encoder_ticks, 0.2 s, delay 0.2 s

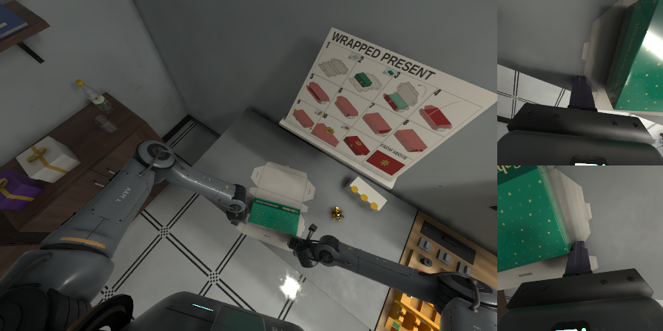R joints 41 48 -107 111 -30 -57 -45, 255 -208 16, 23 -4 -97, -15 -99 1, 0. L joints 64 15 -124 95 -51 -28 -21, 289 76 12, 0 0 -100, -14 -99 0, 0. Torso joints 582. Base. Camera 216 13 891, 37 9 -92, 24 -97 0
2518,2599,836,3315,1704,1397,1536,0,2779,2222,634,3127,1473,1732,1810,0,582,0,0,2048

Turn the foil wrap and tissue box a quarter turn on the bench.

2409,2536,918,3319,1615,1282,1716,0,2803,2250,613,3126,1502,1757,1650,0,582,0,0,2048
